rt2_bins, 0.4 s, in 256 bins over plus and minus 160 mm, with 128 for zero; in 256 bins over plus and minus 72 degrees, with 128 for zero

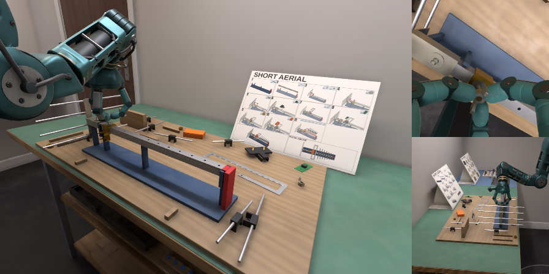R 371 172 128, 0 3 -100, 9 -100 -3, 9, tips 0 -15 136, 11 6 136, -10 6 136. Base. Camera 64 -362 315, 78 50 -38, 56 -83 5

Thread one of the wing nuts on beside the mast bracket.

0 128 128 123 128 128 128 255 128 128 128 128 128 128 128 128 128 128 128 128
